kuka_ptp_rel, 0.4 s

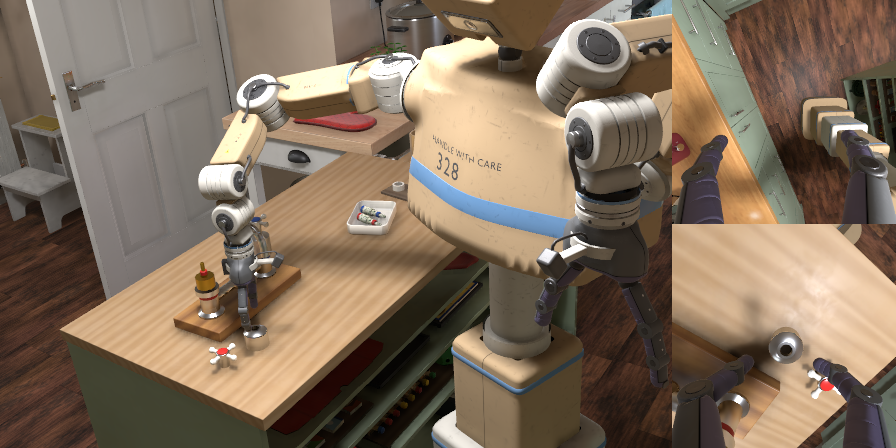R joints 76 61 -108 92 -60 -8 69, 332 -444 77, 0 -1 -100, 63 78 -1, 68, tips 0 -43 146, 0 42 146. L joints -23 145 24 82 -85 50 -162, 366 456 483, 2 0 -100, 0 -100 0, 126, tips 0 75 146, 0 -74 147. Torso joints 669. Base. Camera 968 905 1015, -49 -75 -45, -81 58 -10

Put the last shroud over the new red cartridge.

R: PTP_REL {A1 -0.49, A2 -0.44, A3 -0.19, A4 0.11, A5 0.58, A6 -0.39, A7 -2.04}
R: GRIP(68.5)
